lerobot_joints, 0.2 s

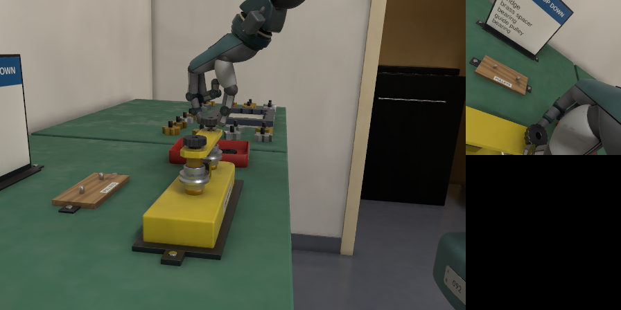R joints 40 -2 116 29 0, 437 -293 134, 0 0 -100, 77 -64 0, 14, tips 15 26 124, 15 67 125, 7 44 63. Torso joints 490. Camera 521 344 245, -19 -95 -26, -98 18 4
{"j1.pos": 39.7, "j2.pos": -2.0, "j3.pos": 116.2, "j4.pos": 29.1, "j5.pos": 0.0, "grip.pos": 15, "thumb_x.pos": 15.1, "thumb_y.pos": 26.1, "thumb_z.pos": 124.0, "index_x.pos": 15.2, "index_y.pos": 66.6, "index_z.pos": 125.2, "middle_x.pos": 6.7, "middle_y.pos": 44.4, "middle_z.pos": 63.1, "t1.pos": 489.8}

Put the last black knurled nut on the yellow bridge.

{"j1.pos": 39.7, "j2.pos": -2.0, "j3.pos": 116.6, "j4.pos": 28.5, "j5.pos": 0.0, "grip.pos": 0, "thumb_x.pos": 15.9, "thumb_y.pos": 30.2, "thumb_z.pos": 123.0, "index_x.pos": 15.6, "index_y.pos": 62.1, "index_z.pos": 124.3, "middle_x.pos": 6.7, "middle_y.pos": 43.9, "middle_z.pos": 63.3, "t1.pos": 489.8}
